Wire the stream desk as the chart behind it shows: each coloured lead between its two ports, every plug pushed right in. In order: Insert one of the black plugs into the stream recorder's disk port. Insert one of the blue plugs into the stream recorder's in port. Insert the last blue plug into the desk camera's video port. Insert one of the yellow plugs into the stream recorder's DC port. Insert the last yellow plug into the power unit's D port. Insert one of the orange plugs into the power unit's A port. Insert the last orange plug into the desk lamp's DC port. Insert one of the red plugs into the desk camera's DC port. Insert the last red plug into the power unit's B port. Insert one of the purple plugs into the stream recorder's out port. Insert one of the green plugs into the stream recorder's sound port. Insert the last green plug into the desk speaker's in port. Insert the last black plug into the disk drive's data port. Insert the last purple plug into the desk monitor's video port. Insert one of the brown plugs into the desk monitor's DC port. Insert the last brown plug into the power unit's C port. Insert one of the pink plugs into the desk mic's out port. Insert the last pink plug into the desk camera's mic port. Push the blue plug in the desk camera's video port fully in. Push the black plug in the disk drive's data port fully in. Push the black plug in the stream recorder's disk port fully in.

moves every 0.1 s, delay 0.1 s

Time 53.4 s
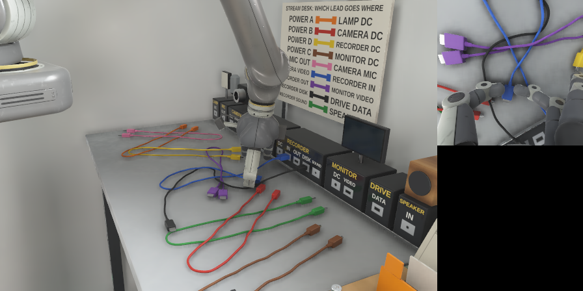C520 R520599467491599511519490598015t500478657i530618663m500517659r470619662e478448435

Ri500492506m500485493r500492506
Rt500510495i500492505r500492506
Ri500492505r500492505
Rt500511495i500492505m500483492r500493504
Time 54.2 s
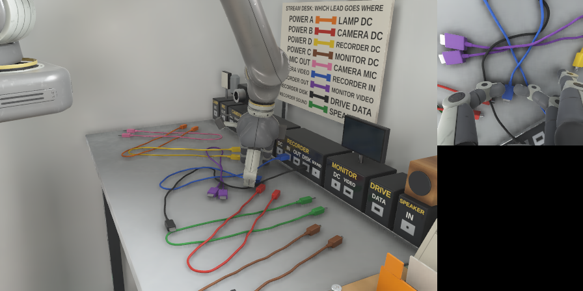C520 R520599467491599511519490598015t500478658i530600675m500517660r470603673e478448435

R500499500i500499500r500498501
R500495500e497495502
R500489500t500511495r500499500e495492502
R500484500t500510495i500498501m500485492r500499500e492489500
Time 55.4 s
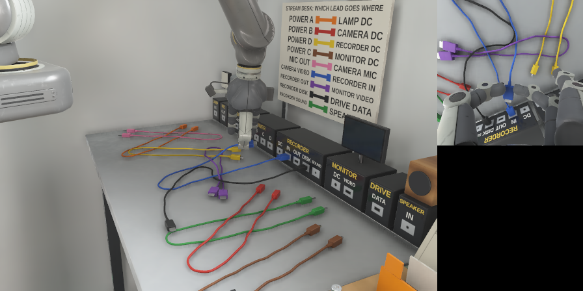C520 R514580488496600509500491600014t500479658i530594677m500516660r470597675e467434447

R487488547499489497500
R487491549499488496500
R487495550498488495500
R486501551498488495500
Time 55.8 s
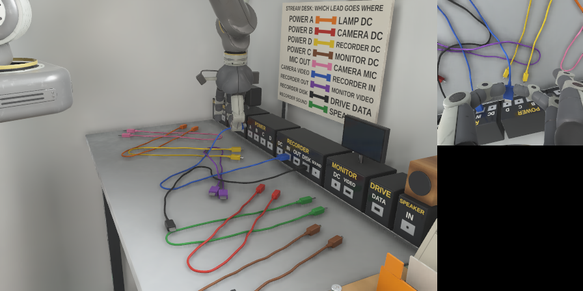C520 R509576510501600506482494598014t500479658i530594676m500516660r470594676e462433460

R487509550497488496500
R489513548497488495500
R489514546497489495500
R489514542498490495500m500490495
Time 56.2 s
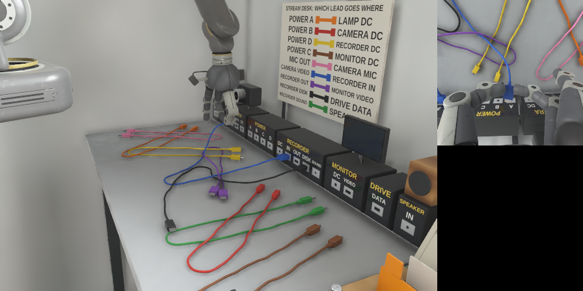C520 R503581532506600502464501593014t500479658i530594676m500516660r470594676e459440477

R490513540498490495500t500508496m500488494
R493513536499491495500t500509495m500487493
R497514532499493496500t500510495m500485492
R502515525499495497500t500511494m500484491
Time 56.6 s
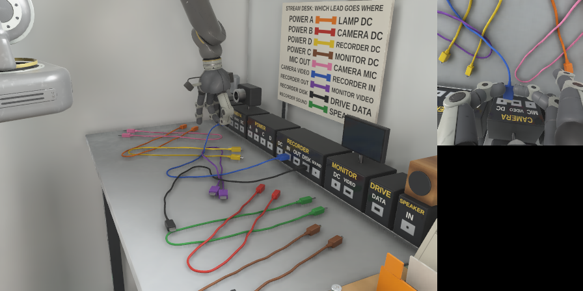C520 R500588548513599500452506588014t500479658i530594676m500516660r470594676e456448490

R509515516500497498500t500510494m500485492
R511512508t500511494m500484491
R508507504m500483491
R504503502t500509495i500499500m500487493
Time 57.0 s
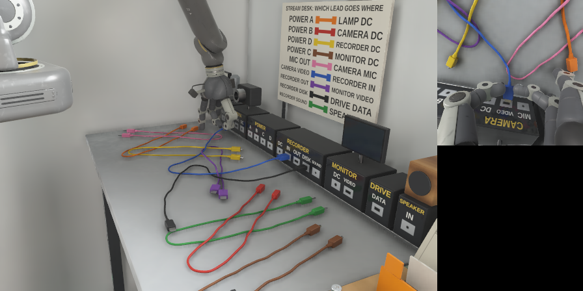C520 R504593553514599500450507586013t500479659i530594676m500516660r470594676e457455494

Rt500506497m500492496r500499500
hold
R500500499i500501500
Rr500501500
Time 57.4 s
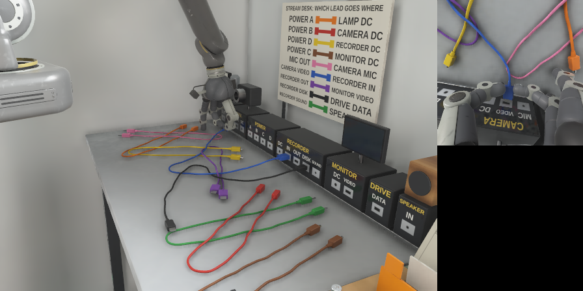C520 R504593553514599500450507586013t500479659i530594676m500516660r470593676e457455494

R501500500
R503500500500502499500
R505500500500503499500
R505500502500502500500
R505500502
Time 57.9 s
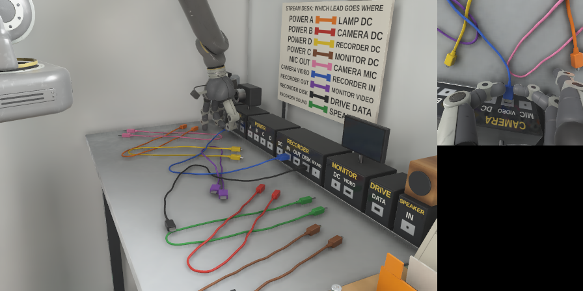C520 R506593553515599500452507587013t500479659i530594677m500516660r470594676e457455494

R506500502
R505499502
R505499503t500507496m500490495
R505499502t500508495m500489494
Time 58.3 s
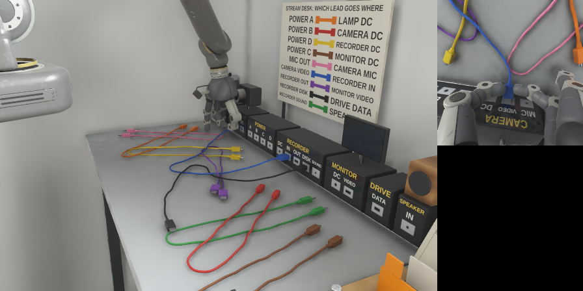C520 R507594554515599500453507588013t500479659i530594677m500516660r470594676e458457494

Rt500509495m500487494
Rt500510494m500486492
Rt500511493m500484491
Rt500512493m500483491
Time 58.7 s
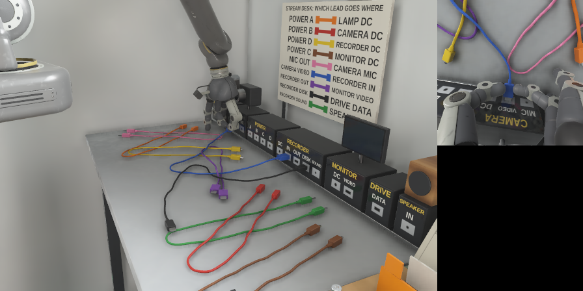C520 R508594554515599500452507588013t500479659i530594677m500516660r470594676e458457494

R502498501
R500498500
R498499499
R496499498
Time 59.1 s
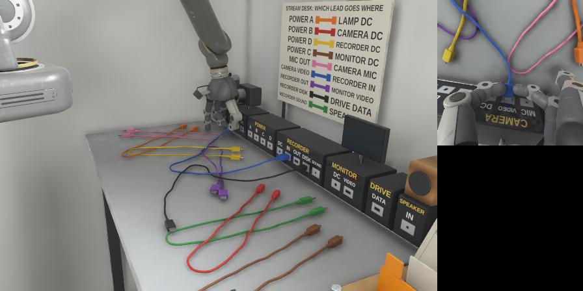C520 R507594554515599500452507588013t500479659i530594677m500515660r470594676e458456494

R496499498
Rt500510495i500499500m500487494r500499500
Rt500507496m500492496
hold
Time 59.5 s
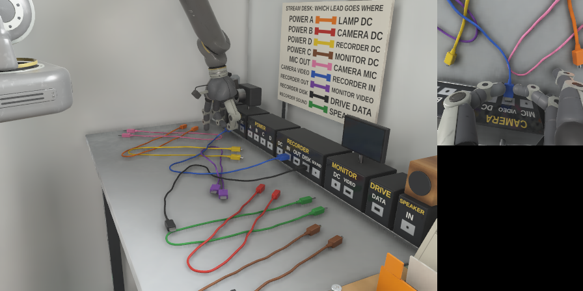C520 R506593553515599500453507588013t500479659i530594677m500516660r470594677e458456494

hold
R498500499i500501500r500501500
R496499498
R492499496
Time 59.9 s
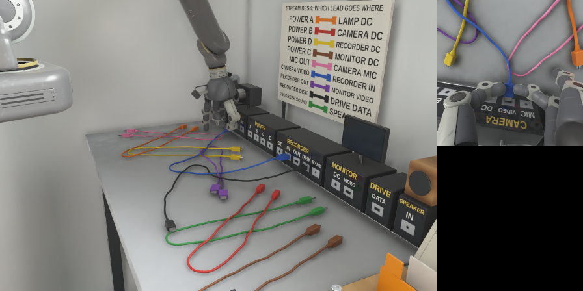C520 R506593553515599500453507588013t500479659i530594676m500516661r470594676e457455494

R488499493500499500500
R487498488501497501500
R487497484502495502500
R489497478503493502500m500490495
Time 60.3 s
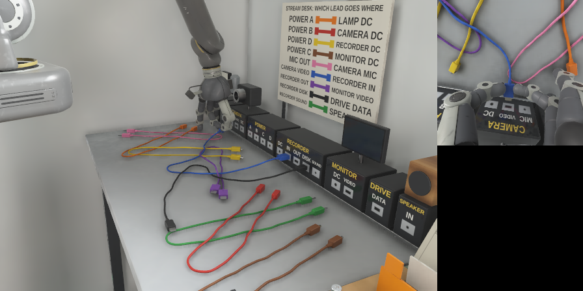C520 R500593548514599502449505586013t500479659i530594677m500516661r470594677e456450491

R491498474504491503500t500508495m500489494
R492500474504490504500t500509495m500487493
R494504477503491503500t500510494m500485492
R496510485502494502500t500511494m500484491
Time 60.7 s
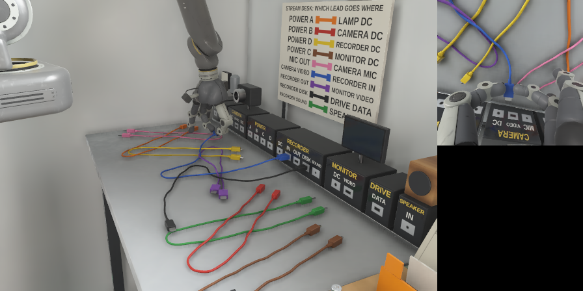C520 R496593537509599509437498578013t500479659i530594677m500516661r470594677e461445480

R497515493501497502500t500512493m500482490
R499516497t500511494m500484491
R500513499t500508496i500499500m500489494r500499500
R499514500t500509495m500487493
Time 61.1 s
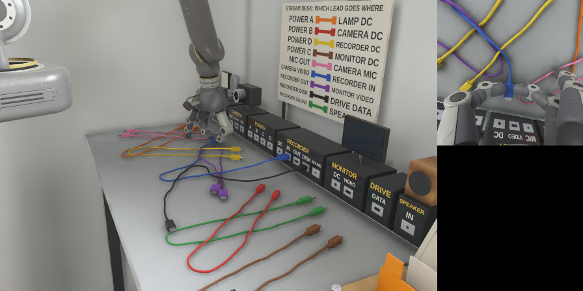C520 R496597535506599512435495576013t500479659i530597675m500516661r470594677e464447478

R498513501i500498501r500501500
R498512501t500506496i500505498m500492495r500509496
Rt500499498i500517491m500501498r500517491
Rt500494499i500524486m500508499r500523486
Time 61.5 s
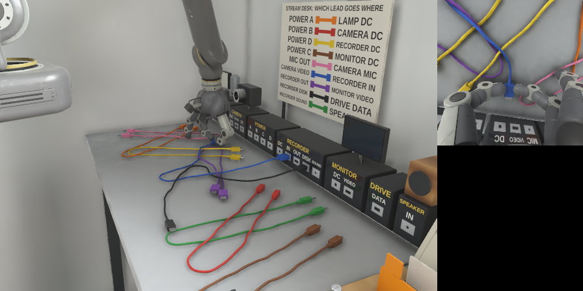C520 R496598535503599514435492575014t500480657i530603672m500517660r470601674e468449476

Rt500492501i500521485m500509500r500521486
Rt500492502i500517486m500509501r500515488
Ri500511490m500505501r500509493
Ri500506495m500501500
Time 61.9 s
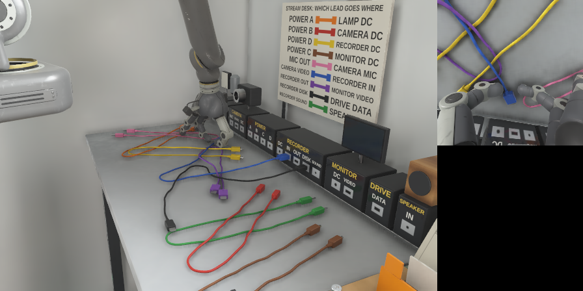C520 R495600536506599511435495576028t500474657i530625656m500525660r470621660e466450479

Rt500496501i500498501
R501498499t500497502i500496504m500499500
R501495499t500497502
R501489500499502500500t500500501
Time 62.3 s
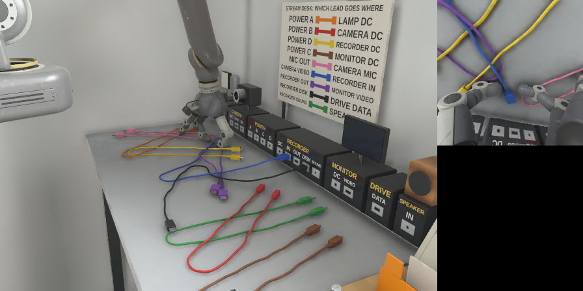C520 R496600536507599511435497576031t500471658i530626656m500525660r470625657e464449480

R501484501498505501500t500502500
R503481502497512504500t500502499
R505480502495519506500
R505484502495517506500
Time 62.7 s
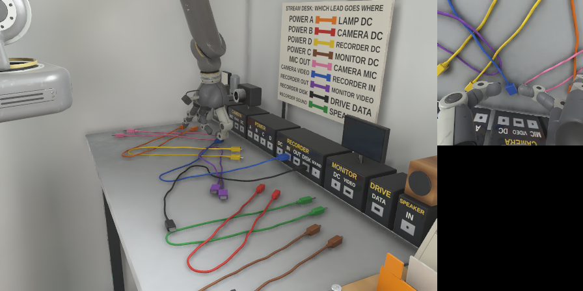C520 R497592536503600505450497586030t500472658i530625657m500525660r470625657e462446479

R502489502497512505500
hold
R501498500499502501500
hold
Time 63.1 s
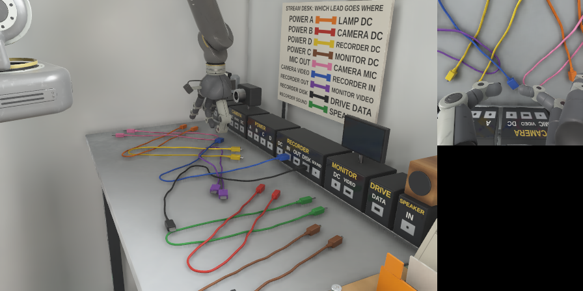C520 R497589536499600502460498592030t500472658i530625657m500525660r470625657e463446479

hold
R501500501501493499500
R502499502502485498500
R503498504503476497500
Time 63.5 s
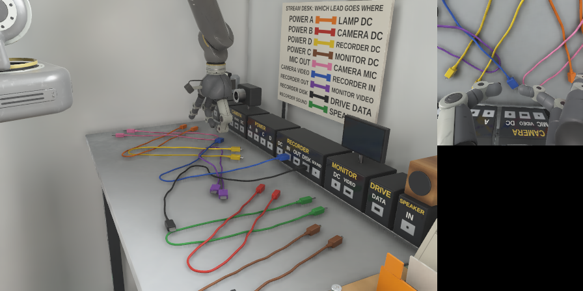C520 R498588537500600502453498588030t500472658i530625657m500525660r470625657e463446479

R504498506504469496500
R504498507505466496500
R504498506505466497500
R503502504504475498500
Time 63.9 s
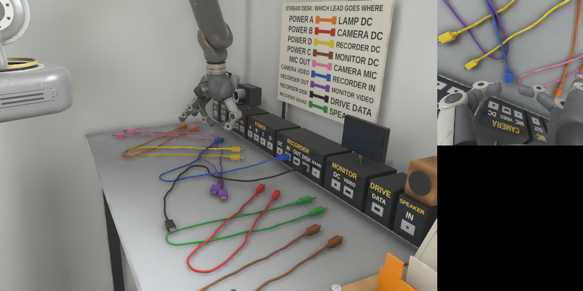C520 R500587540502599510414497551030t500472658i530625657m500525660r470625657e467447472

R502505503502485499500
R501504502501493499500
R500501501
hold
